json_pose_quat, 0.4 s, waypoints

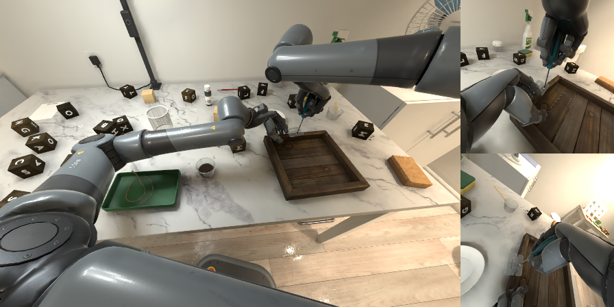R 618 -137 130, 0 0 -100, 15 -99 0, 2, tips 24 36 122, 25 62 125, 6 46 118, -14 43 56. L 561 -74 65, -14 -71 -69, -98 22 -3, 34, tips 17 -22 124, 26 -72 125, 6 -72 124, -15 -72 121. Base. Head 13 50. Camera 123 17 441, 63 14 -76, 22 -98 0
{"right": {"position": [0.618, -0.137, 0.130], "rotation": [0.002, -0.997, -0.073, 0.001], "gripper": 0.002, "thumb": [0.024, 0.036, 0.122], "index": [0.025, 0.062, 0.125], "middle": [0.006, 0.046, 0.118], "ring": [-0.014, 0.043, 0.056]}, "left": {"position": [0.561, -0.074, 0.065], "rotation": [0.300, 0.570, -0.721, 0.257], "gripper": 0.034, "thumb": [0.017, -0.022, 0.124], "index": [0.026, -0.072, 0.125], "middle": [0.006, -0.072, 0.124], "ring": [-0.015, -0.072, 0.121]}, "base": [0.000, 0.000, 0.000], "head": [0.219, 0.866]}

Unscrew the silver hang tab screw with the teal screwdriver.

{"right": {"position": [0.618, -0.137, 0.122], "rotation": [-0.005, -0.977, -0.215, 0.004], "gripper": 0.001, "thumb": [0.022, 0.052, 0.116], "index": [0.024, 0.047, 0.120], "middle": [0.006, 0.046, 0.119], "ring": [-0.013, 0.043, 0.056]}, "left": {"position": [0.562, -0.074, 0.054], "rotation": [0.312, 0.576, -0.714, 0.247], "thumb": [0.017, -0.021, 0.124], "middle": [0.006, -0.073, 0.125], "ring": [-0.016, -0.078, 0.124]}, "head": [0.213, 0.866]}
